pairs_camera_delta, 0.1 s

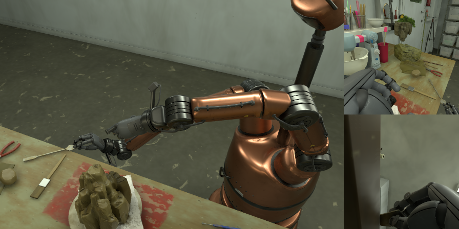R -382 126 1185, -94 20 -28, 5 -73 -69, 0, tips 12 35 104, 20 44 105, 4 45 105, -8 34 52. L -152 33 877, -41 5 91, 84 -38 40, 26, tips 14 -13 90, 13 -66 91, 5 -37 62, -8 -34 55. Camera 1790, -1 -74 -67

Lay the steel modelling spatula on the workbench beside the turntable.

R: position x=+0 y=+0 z=+0 rotation rx=+0.0 ry=-0.1 rz=-0.1 thumb thumb_x=+5 thumb_y=+29 thumb_z=-16 index index_x=-4 index_y=-14 index_z=-7 middle middle_x=+0 middle_y=-14 middle_z=-9 ring ring_x=+0 ring_y=+0 ring_z=-1 | L: position x=+0 y=+0 z=+0 grip=+1 thumb thumb_x=+0 thumb_y=+1 thumb_z=+1 index index_x=+0 index_y=+0 index_z=+0 middle middle_x=+0 middle_y=+1 middle_z=+0 ring ring_x=+0 ring_y=+0 ring_z=+0
